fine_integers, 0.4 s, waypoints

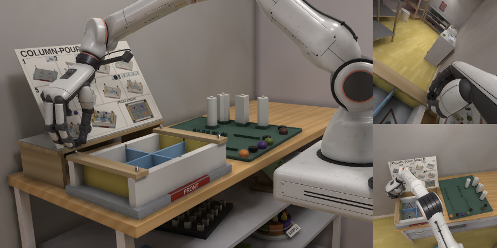R 652 363 148, 0 1 -100, 2 100 1, 21, tips 21 42 177, 33 86 178, 9 83 178, -14 61 79, -31 60 72. Base. Camera -218 1007 426, 60 -77 -23, -79 -61 -4
65176,36295,14843,392,31393,99,2075,2135,4201,17698,3331,8552,17796,865,8261,17770,-1416,6108,7920,-3104,5954,7198,0,0,0

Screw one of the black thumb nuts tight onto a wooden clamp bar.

65296,36445,14096,397,31498,350,526,2363,6283,17095,3100,7200,17316,836,7554,17468,-1439,6153,7886,-3021,5892,7279,16,21,0
